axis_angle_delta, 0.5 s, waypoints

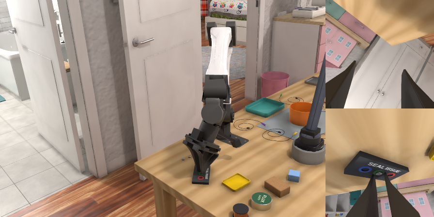R 300 -192 22, 56 -6 -83, 11 99 0, 16. L 282 304 105, 83 -10 -54, -15 91 -39, 75. Camera 961 395 623, -61 -68 -40, -72 69 -7

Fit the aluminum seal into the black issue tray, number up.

right position: -0.7 0.0 4.1; rotation: 0.99 0.07 -0.12 0.5
left position: 0.0 0.0 0.0
